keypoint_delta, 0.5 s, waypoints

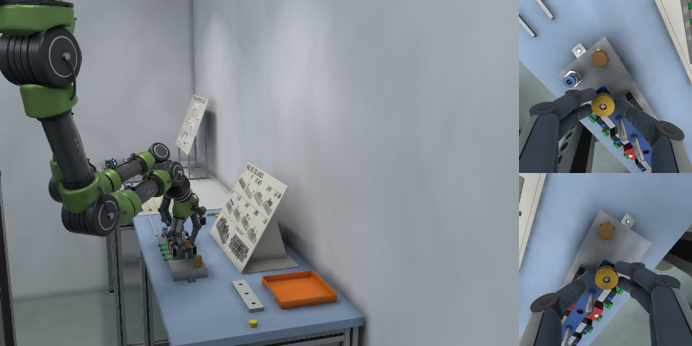R -224 560 1624, -1 100 0, -60 0 -80, 24, tips 0 -20 146, 12 20 147, -12 20 147. L -287 560 1835, -1 100 0, 92 1 -40, 24, tips 0 20 144, 12 -20 146, -12 -23 146. Base. Camera 1453, 0 21 98, 100 0 0

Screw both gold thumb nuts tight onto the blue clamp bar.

R501500498498501462502501536t500514495i500492497m500489496 L499500501501500548502501456t500502500i500497500m500500500 B500500500
